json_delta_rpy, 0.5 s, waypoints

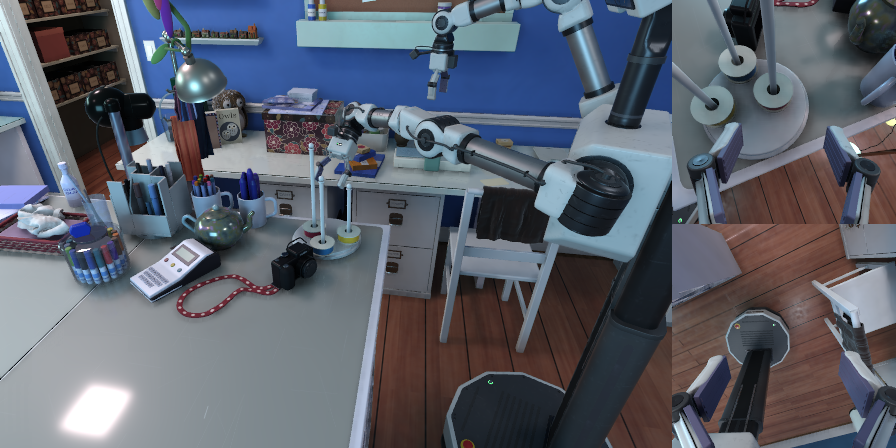R 564 -250 322, 0 0 -100, 0 -100 0, 96. L 726 159 144, 3 71 -71, 100 -3 0, 75. Camera 120 1090 684, 45 -72 -53, -85 -53 -1

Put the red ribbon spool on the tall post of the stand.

{"done": true}
